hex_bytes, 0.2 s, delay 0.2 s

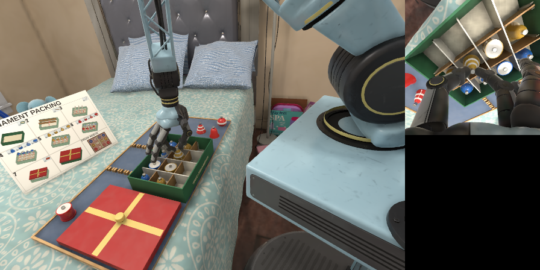R -156 468 674, -5 100 -4, -85 -6 -52, 8, tips 0 -16 176, 30 106 170, 0 15 178, -30 106 170. Base. Camera 570, -6 54 84, 99 12 0

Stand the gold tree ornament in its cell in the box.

8007FA85D800800800FFF800800800800800800800800800800800800800800800
